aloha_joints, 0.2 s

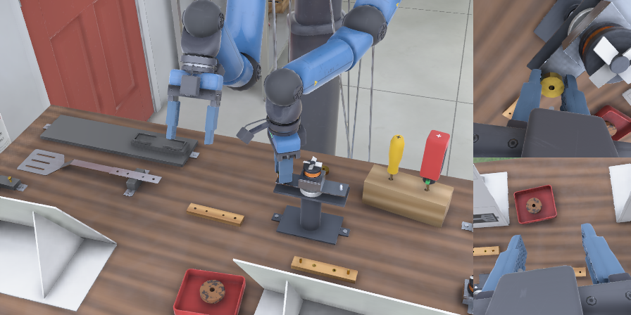R joints 25 22 123 0 -111 -2, 540 -428 320, 51 -24 -82, -39 -92 3, 66. L joints -47 47 51 0 -98 140, 493 -233 150, 0 0 -100, 100 4 0, 26. Torso joints 804. Base. Camera 1454 -437 1009, -77 8 -64, 15 99 -5
[-0.828, 0.819, 0.888, 0.000, -1.707, 2.442, 0.28, 0.430, 0.380, 2.155, -0.005, -1.932, -0.041, 0.70, 0.804, 0.000, 0.000, 0.000]

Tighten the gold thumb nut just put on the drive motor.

[-0.827, 0.821, 0.883, 0.000, -1.705, 1.970, 0.20, 0.431, 0.380, 2.154, -0.005, -1.931, -0.041, 0.70, 0.803, 0.000, 0.000, 0.000]
